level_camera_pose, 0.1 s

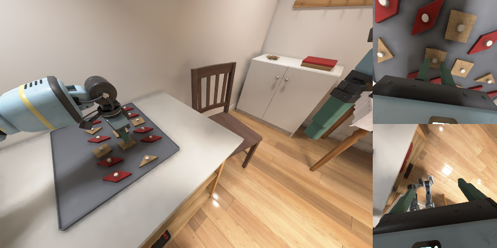R 279 148 151, 0 100 0, 100 0 -1, 110. L -256 376 348, 0 100 1, -73 -1 68, 27. Base. Head 0 41. Camera 424, 0 66 75, 100 0 0
R570537288500600500600500499110 L436594337500600501427499568027 B500500500 E500500

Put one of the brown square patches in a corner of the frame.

L436595337500600501427499568027
